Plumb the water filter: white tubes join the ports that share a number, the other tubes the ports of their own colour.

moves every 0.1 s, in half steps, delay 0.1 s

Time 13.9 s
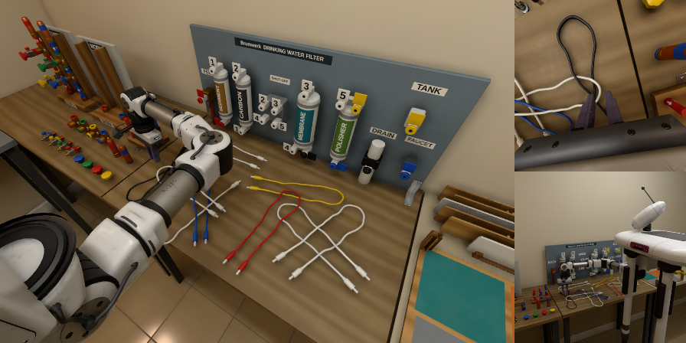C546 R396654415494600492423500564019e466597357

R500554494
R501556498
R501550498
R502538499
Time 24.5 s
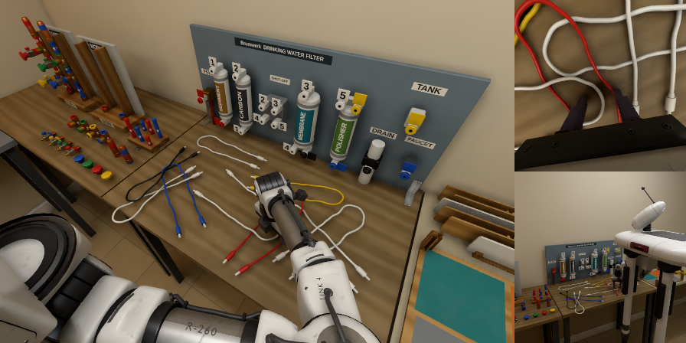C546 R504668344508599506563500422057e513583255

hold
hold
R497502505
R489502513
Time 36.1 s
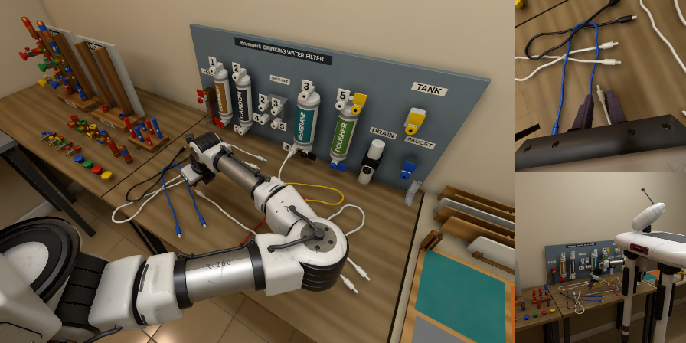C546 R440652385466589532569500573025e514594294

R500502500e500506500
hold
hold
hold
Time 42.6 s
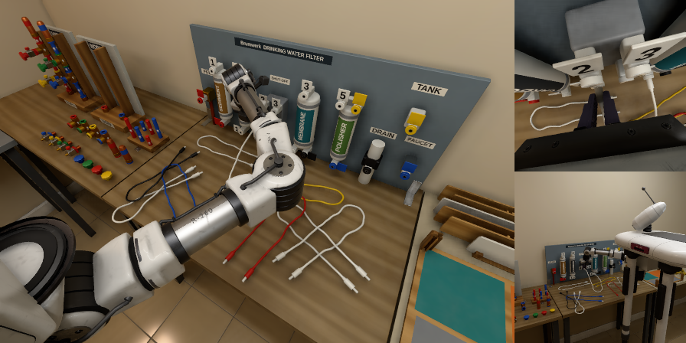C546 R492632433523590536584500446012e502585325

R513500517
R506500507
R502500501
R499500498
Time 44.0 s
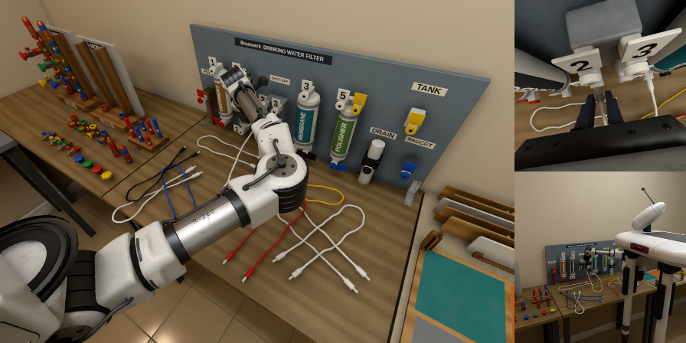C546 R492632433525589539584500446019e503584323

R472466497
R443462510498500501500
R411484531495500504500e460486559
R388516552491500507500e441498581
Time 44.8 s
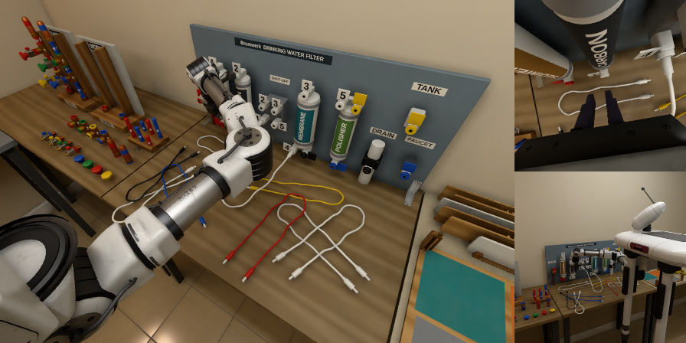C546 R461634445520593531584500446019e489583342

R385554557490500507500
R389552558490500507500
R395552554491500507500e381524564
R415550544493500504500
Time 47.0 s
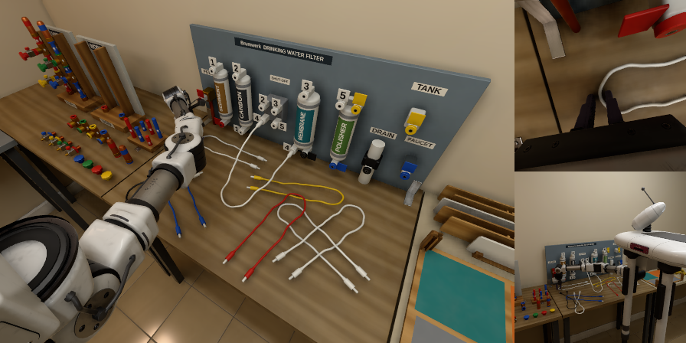C546 R426668461514597521584500446019e448602364

hold
hold
hold
hold
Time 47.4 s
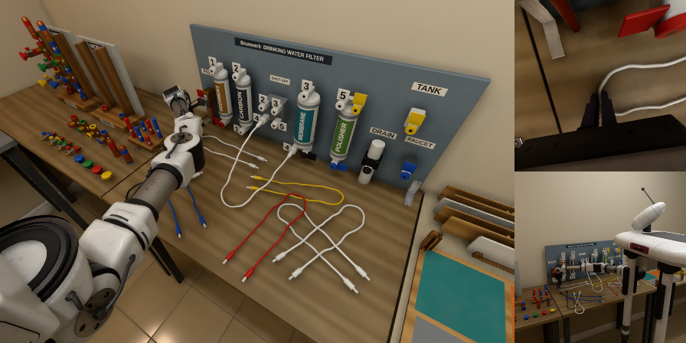C546 R426669461514597520584500446005e447602364

hold
R501482496e512484499
R502450491e524468497
R502414483501500502500e542454493
R500390471499500502500e549448489
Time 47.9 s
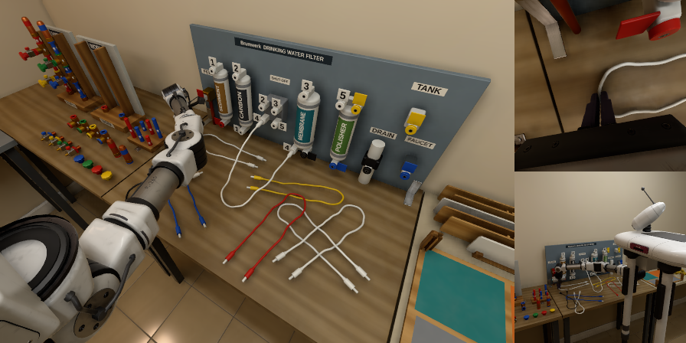C546 R427665461514597520584500446005e449599364

R503378458497500503500e558442484
R503376445495500504500e555436481
R503380437493500504500
R504382432493500504500
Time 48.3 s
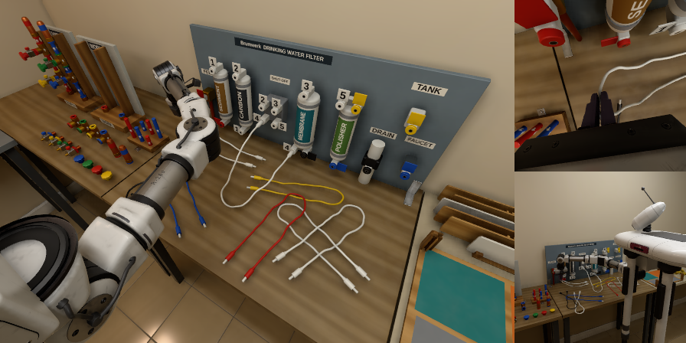C546 R427641453512597520584501446005e460588360

R505384428493500504500
R507388421493500504500e549446466
R510394416493500504500e546446464
R511396412493500504500e547446458
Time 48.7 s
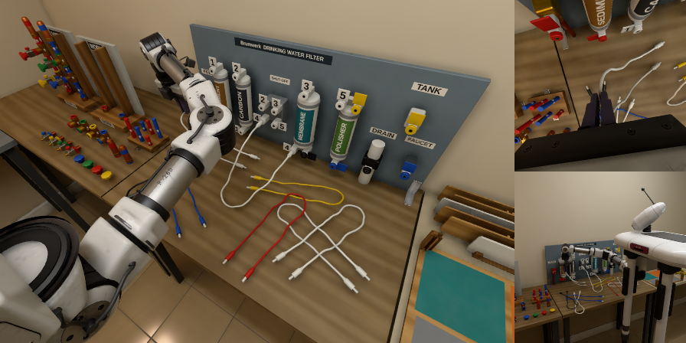C546 R428619439509598516584500446005e471578354

R516404406493500504500e548434447
R520410399493500504500e550432441
R524418392493500504500e553446436
R527428389493500504500e556466433
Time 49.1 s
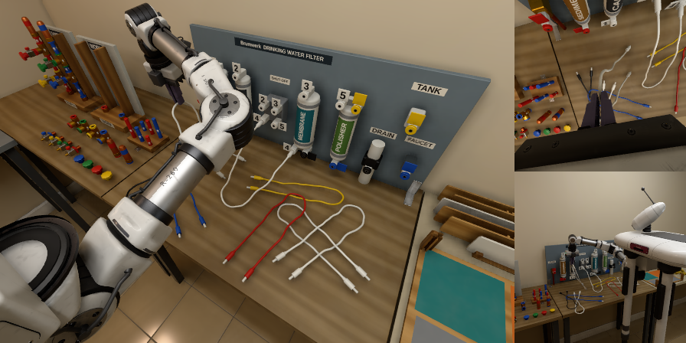C546 R431599420507599512584500447005e481565344

R534440385495500504500e557476428
R542450381e560480417
R547460379e560464394
R554468379e558470386
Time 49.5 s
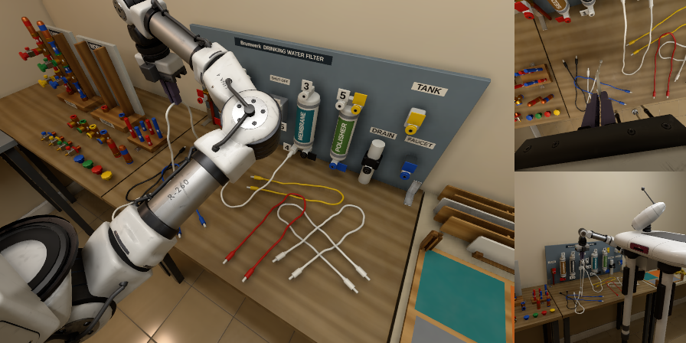C546 R438587397506599510585500447005e493559329

R558478378496500501500e556490387
R562486379e551498378
R564494380e543494364
R567496382e536504359
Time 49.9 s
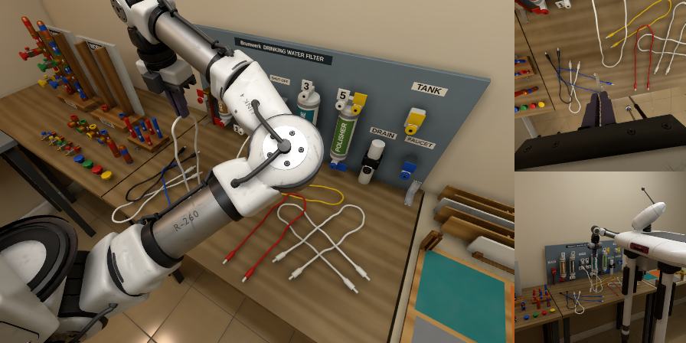C546 R449582373506599509585500447005e504556306

R572502385499498502500e525508350
R580510391e512510341
R554532419e501506369
R505564465500498500500e500510442
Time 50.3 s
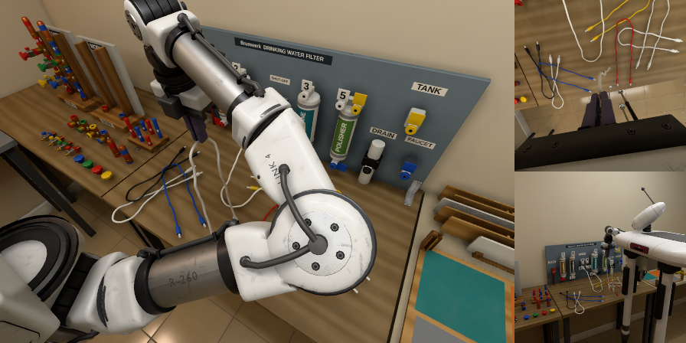C546 R464583350505600509585500448005e509556276

R456586512e504508515
R426592539e509512570
R415590546500498500500e506514598
R412590549e498506606
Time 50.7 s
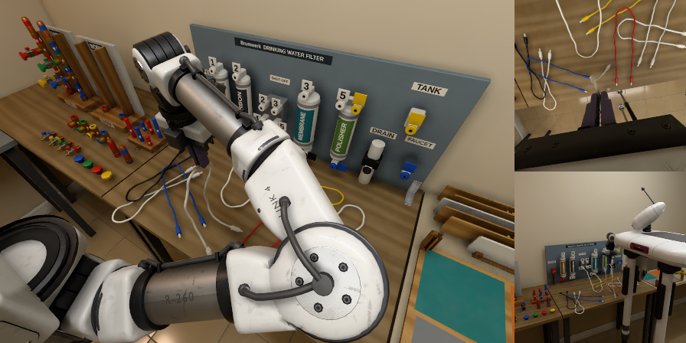C546 R459598349505600508586500448005e510558274

R414592549
R414594549
R417598546
R419600545
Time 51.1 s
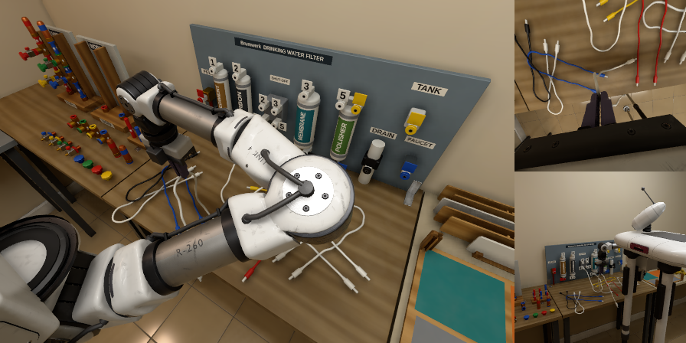C546 R442616358505600508586499449005e508559296

R419600545
R419600543e455530614
R421600543e449536609
R421600545e443546607
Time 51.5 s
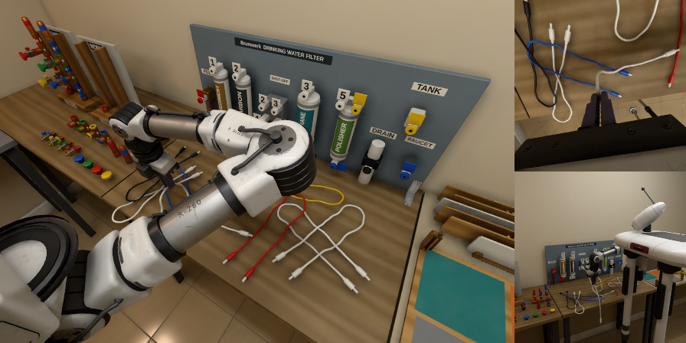C546 R426636367505600508586499449005e501564319

R421598545e437558603
R421596545e434558593
R428580541
R441558533
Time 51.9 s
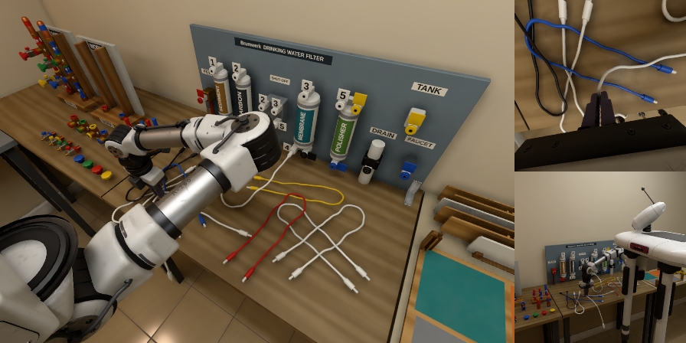C546 R410656375505600508586500449005e489575340

R462532521
R482514509
hold
hold
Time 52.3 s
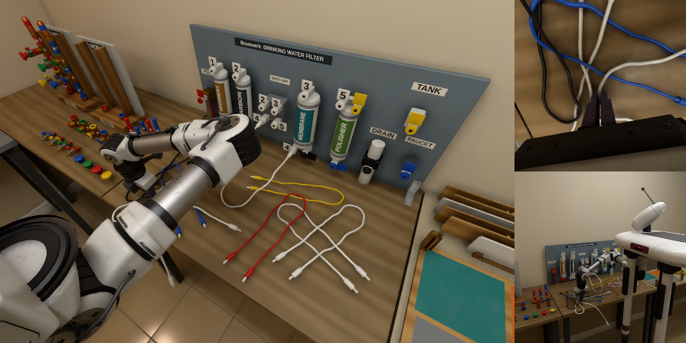C546 R401664379505600508586500449005e481581348

hold
hold
hold
hold
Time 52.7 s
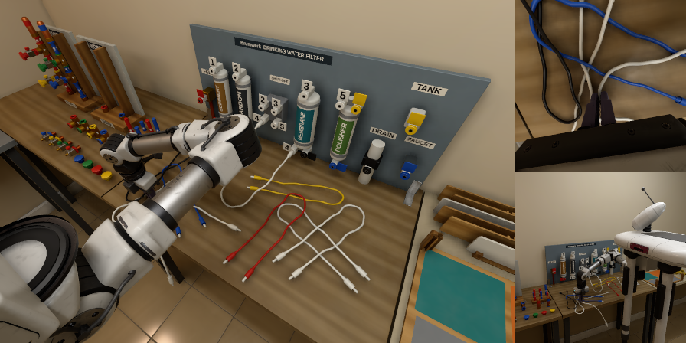C546 R401664379505600508586500449005e481581348

hold
hold
hold
hold
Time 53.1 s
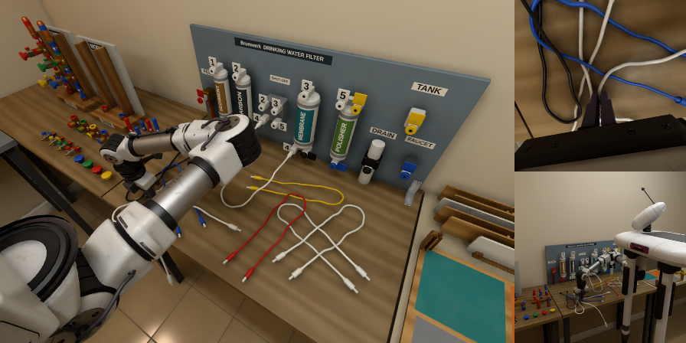C546 R401664379505600508586500449005e481581348

hold
hold
R501494502
R511468509
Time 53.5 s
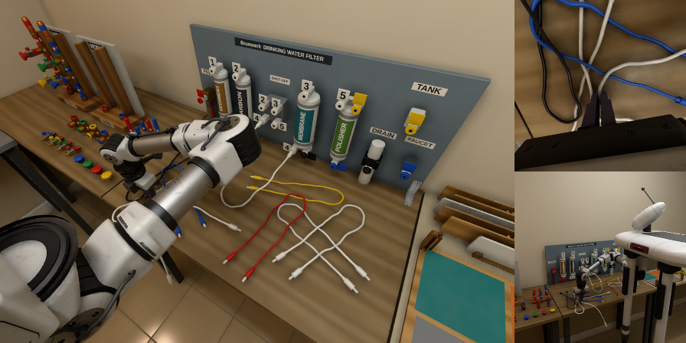C546 R401664379505600508586500449005e481581348

R523436516e517460479
R534408520e523444469
R543394519e527442461
R547390518e529446457
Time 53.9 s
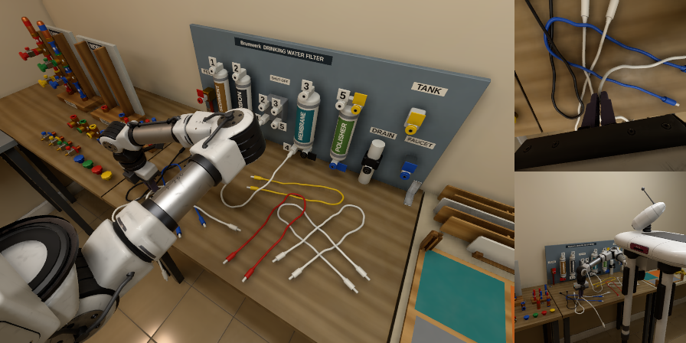C546 R405653382505600508586500449005e484574344

R550390515e525450456
R551392511e526452451
R554392506e525456449
R556394501e529480455
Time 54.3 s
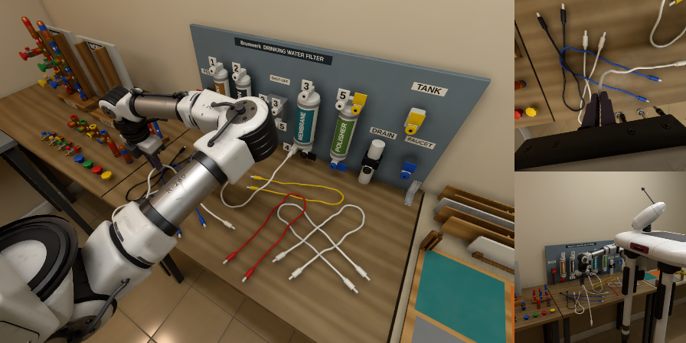C546 R415631385505600509586500449005e490564335

R561396496e532498458
R568402490
R572408482
R577414470
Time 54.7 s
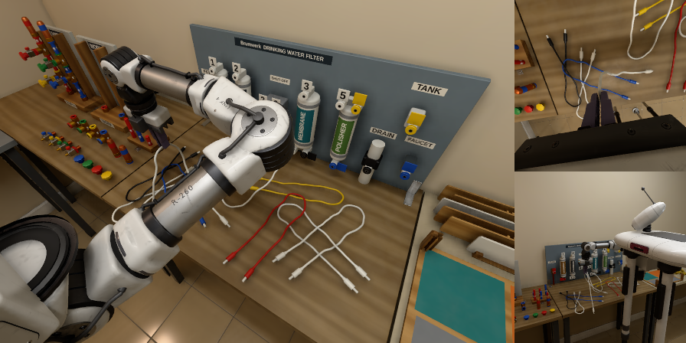C546 R427610384504600509586501449005e496561325

R583424462
R590438450e533478408
R592454441e532482398
R591468431e533498393
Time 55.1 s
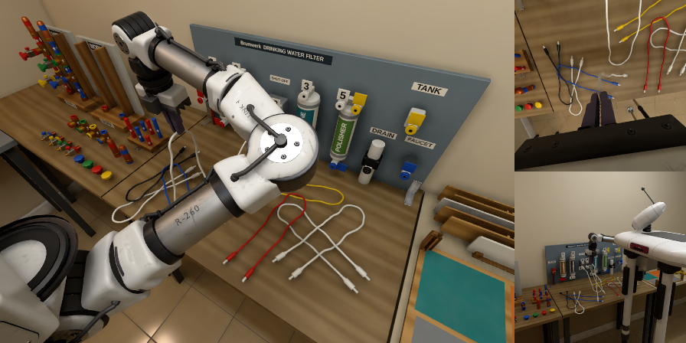C546 R443595377504600509586501449005e503558310

R592478427e534520397
R593488424e528524393
R593492424e517514383
R590500421e502496371
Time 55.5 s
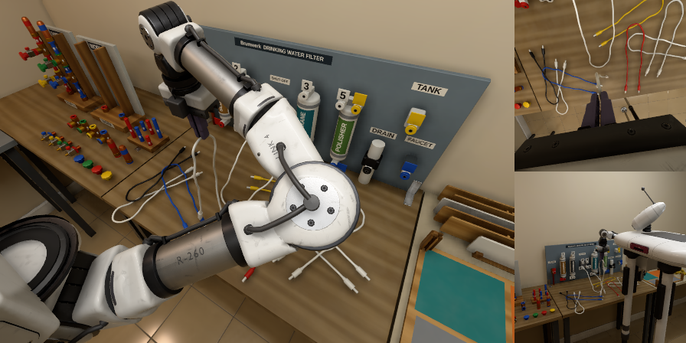C546 R462589363505599509586501449005e510559288

R579508426e497502383
R528528459e500510440
R467548501e504508507
R423558536e502492560
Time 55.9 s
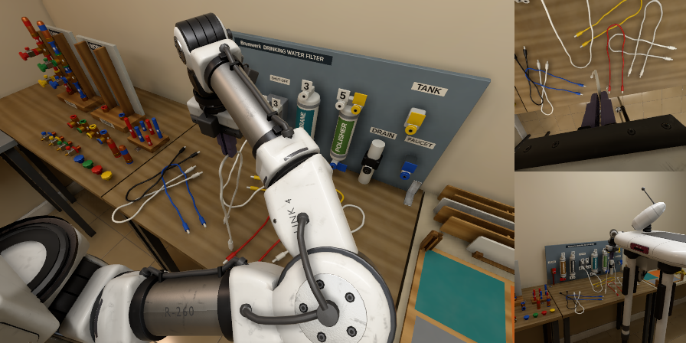C546 R476591350505599509586501449005e510561266

R408558548e501492585
R406558551e501506601
R410564550e497510602
R414570549e490506598
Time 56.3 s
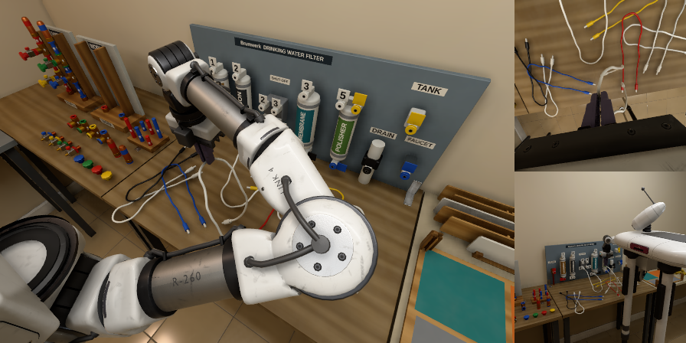C546 R460603358506600508586499449005e511560282

R417574546e483504596
R421578545e479510597
R425584544e477516596
R426588541
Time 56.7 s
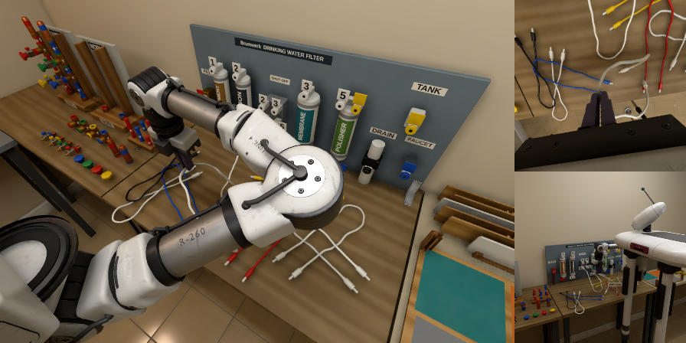C546 R443618367505600508586500449005e507561302

R428588541
R430590540
R432592540e458538588
R432592538
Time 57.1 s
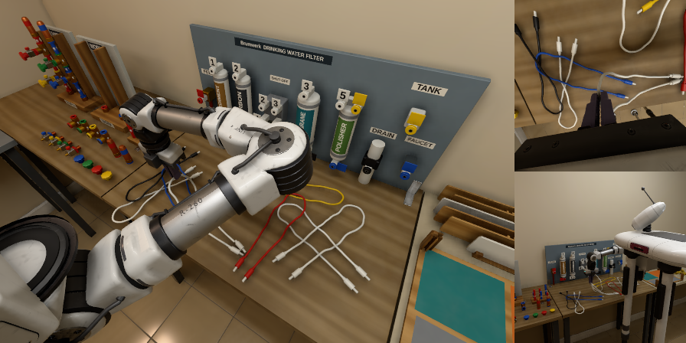C546 R428635375505600508586500449005e501567321

R432590538
R430586538
R432580538e439548573
R441562533e449532556
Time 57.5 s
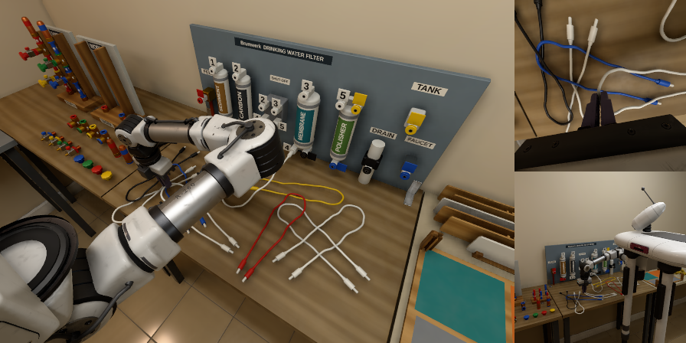C546 R414654383505600508586500449005e491577338

R454542523e457526541
R475520513
hold
hold
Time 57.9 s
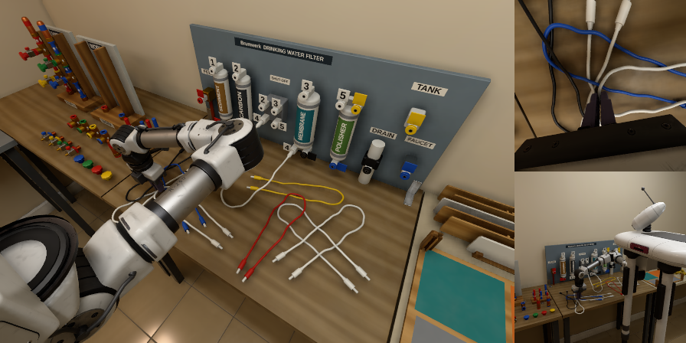C546 R405663388505600508586500449005e482583347

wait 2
R500500500500500500540
R500500500500500500540
R500500500500500500540
R500500500500500500540
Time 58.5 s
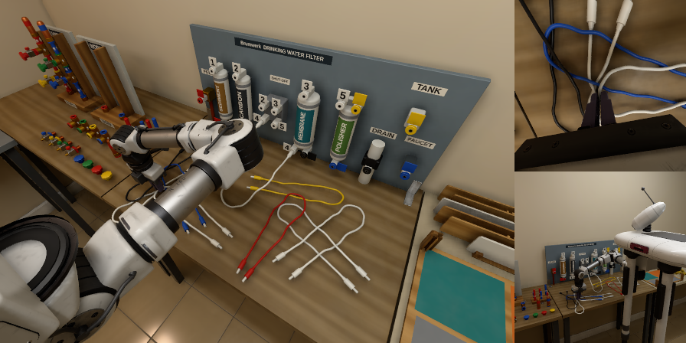C546 R405663388505600508586500449005e482583347

R500500500500500500540
R500500500500500500540
hold
hold
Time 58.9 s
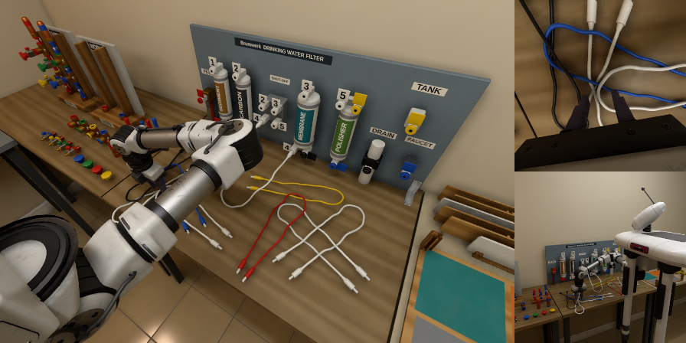C546 R405663388505600508586500449047e482583347

hold
hold
R501500498
R510500493
R518492489
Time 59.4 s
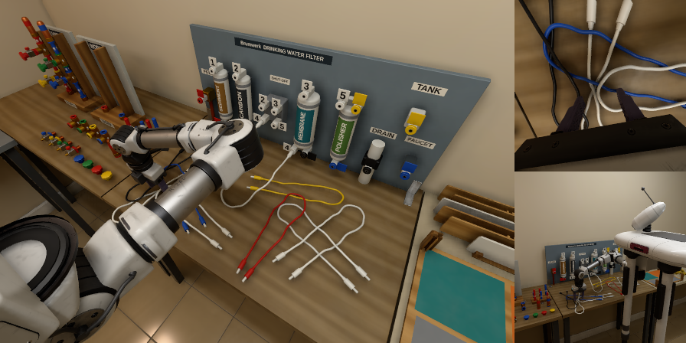C546 R405663387505600508586500449058e483583347

R516460489495500504500
R507420494491498505500e516462481
R509394493491490505500e514448477
R520392488494476502500e521450469
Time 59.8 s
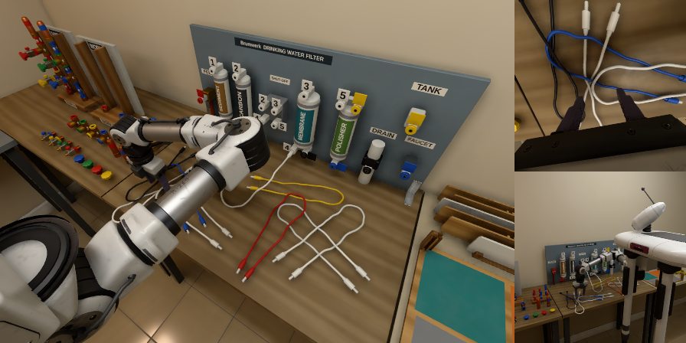C546 R408653386503600505586500450058e486580343

R542424478504454499500e540464450
R558462469513436496500e554482433
R567490463520426497500e569498412
R566498461518424497500e571510404
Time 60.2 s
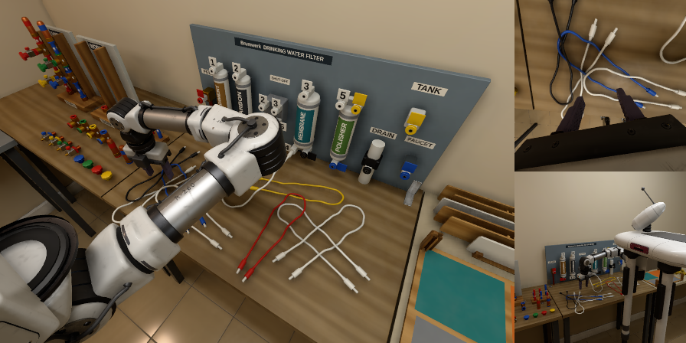C546 R416640381501599510598501482058e493572334

R564504460516424500500e568522394
R563506458515424502500e563528383
R561508452512422505500
R562508447509422504500
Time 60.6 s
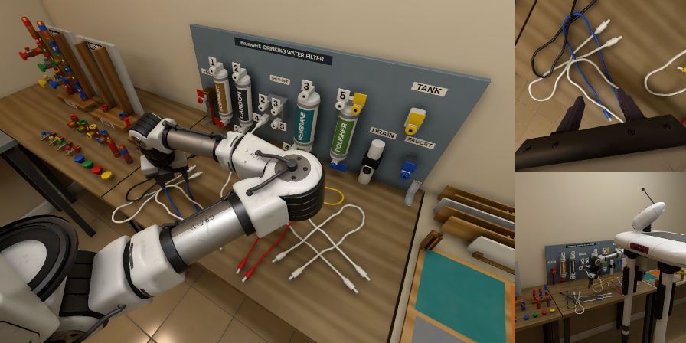C546 R429640373492597521594500534058e507575313

R562508446507422504500
R561508444505422505500
R562508439504422505500
R562508437502422506500
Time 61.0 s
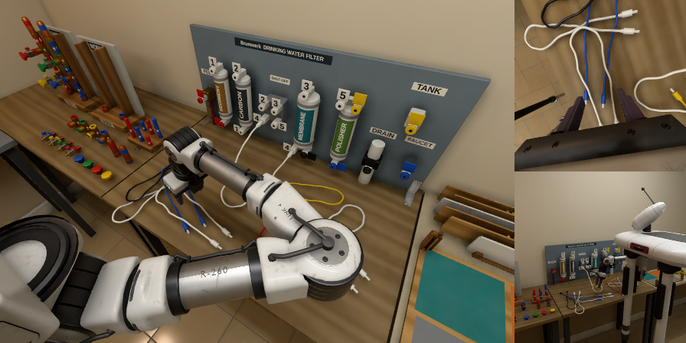C546 R442642362478596518564500577058e515585287

R563510435502422506500e499532405
R562510433502422506500
R561510429502422508500
R561512427500422508500
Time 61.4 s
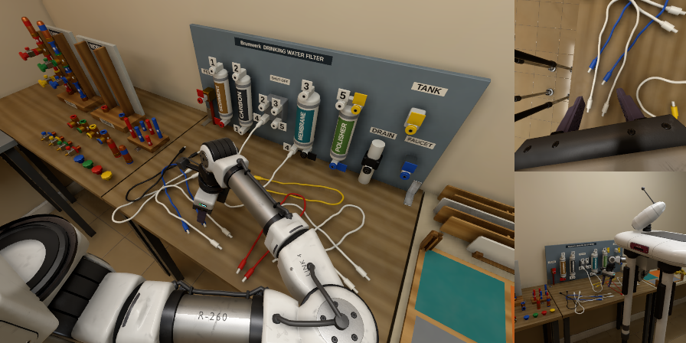C546 R455644349468594505516500599058e515592267

R561514427499422511500
R561514427497422511500e491512467
R557516428494422510500e495504474
R554520431494422508500e499480488
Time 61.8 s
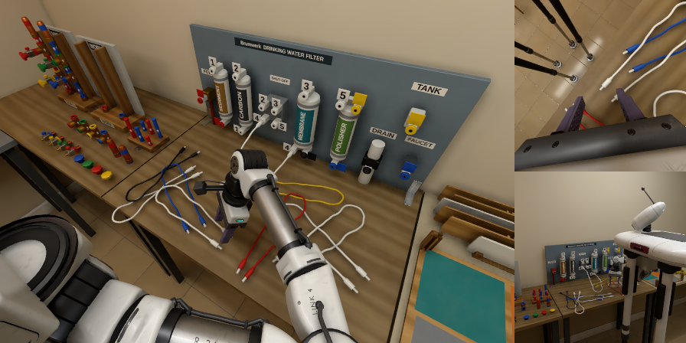C546 R467646334463592486463499593058e513598256

R547524439492422508500e504460505
R541526451493426506500e507438517
R527524470495440504500e507446527
R515518486498458501500e505458526
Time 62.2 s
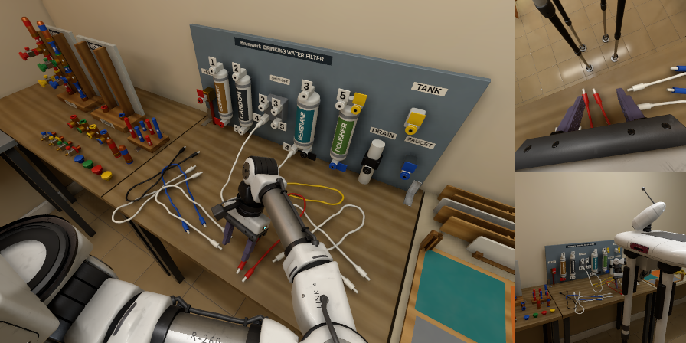C546 R476651323471589465422500563058e513592255

R505510495500478500500e502482516
R502502499500492500500e502488506
Re501498502
hold
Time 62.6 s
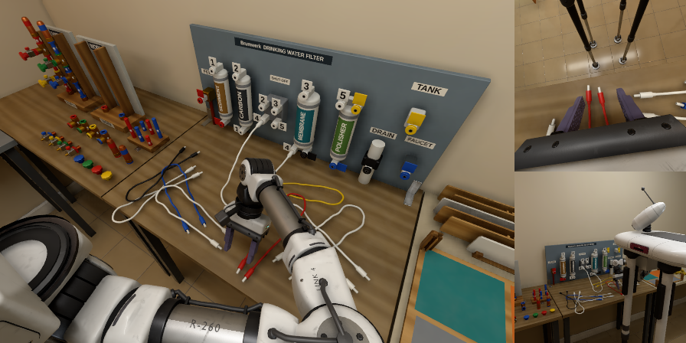C546 R477653322476589460414500551058e514586258

hold
hold
hold
R503520503500498500467
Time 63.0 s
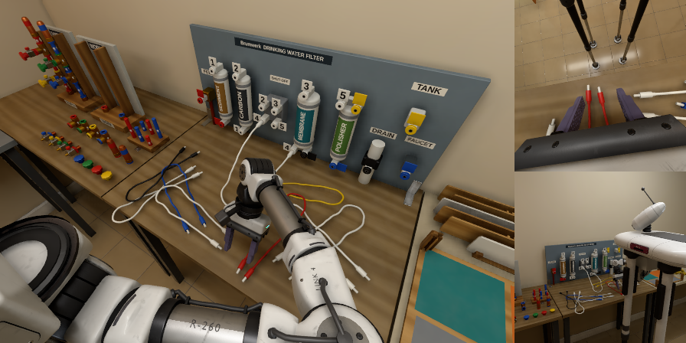C546 R477653322476589460414500551058e514586259

R507540509
R507556509500498500500
R505558505e501526512
R502552501
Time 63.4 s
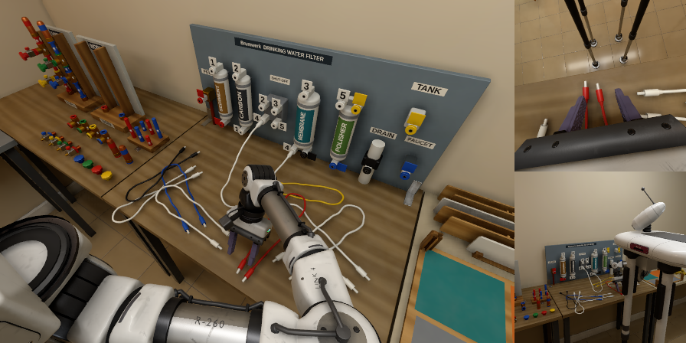C546 R478661323476588460413500550045e514590260

R501540502
R499524502
R500510500
hold
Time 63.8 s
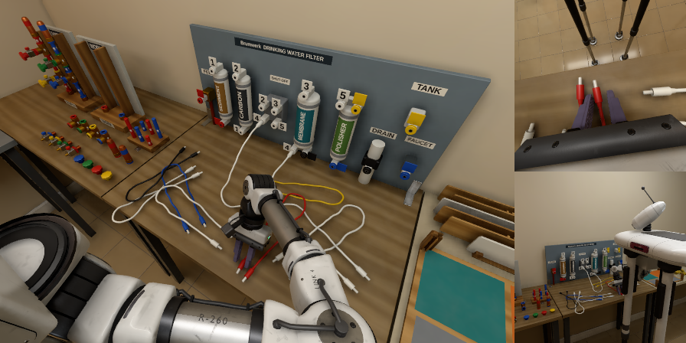C546 R478668323477589460413500550025e514594262

hold
hold
R500500500500500500475
hold
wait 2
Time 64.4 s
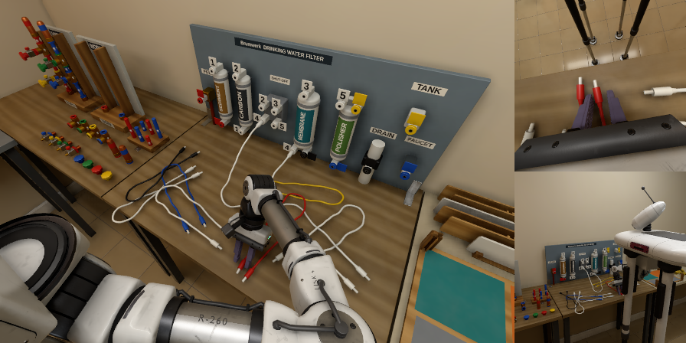C546 R478668323477589460413500550024e514594261

hold
hold
R500484500500504500500
R499454502500512500500
R494428508498528501500e499466482
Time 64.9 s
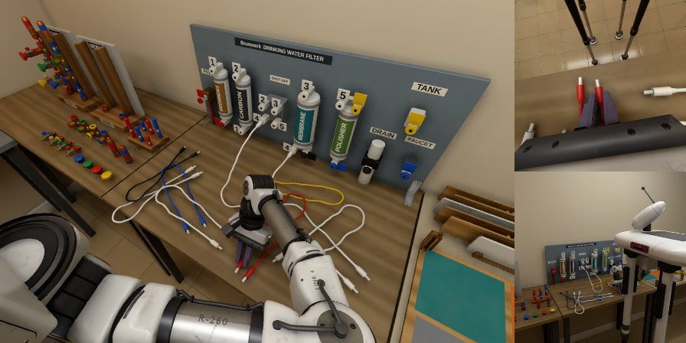C546 R478667323476589460414500551012e514594261

R488412518496548501500
R483412530497564503500
R480416539499572502500e493466475
R474424549499574502500e494462479
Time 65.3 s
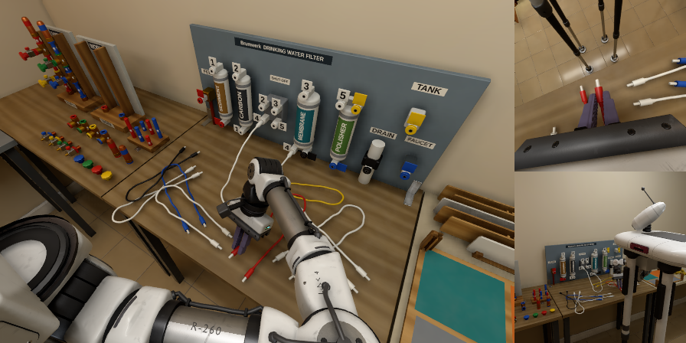C546 R476651327465588468432500573012e514588257

R470426558499572502500e495462491
R468428565501572502500e495464495
R469430569501572502500e494458500
R468432571501572502500e493452498
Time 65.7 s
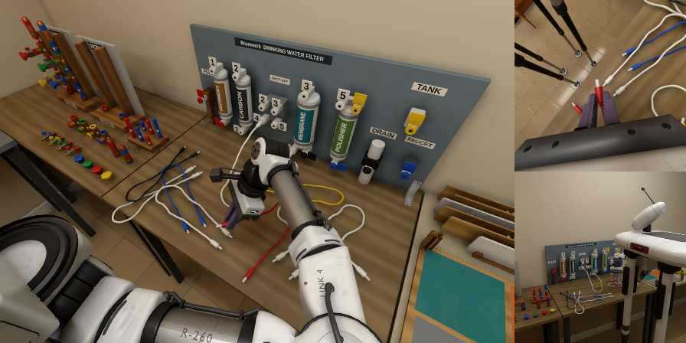C546 R470636338453587488476500597012e512580255

R468434573501570502500e492448502
R469434575502570499500e490440507
R469436575502572499500e484430511
R470436573500572500500e486438516
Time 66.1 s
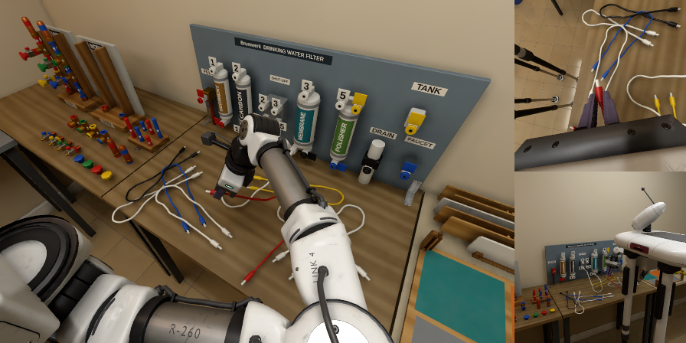C546 R464623352452587512525500597012e511569256

R472438572501572502500e492462525
R474438571501572502500e501480533
R476440569502572499500e502482543
R476438571502572499500e499474556
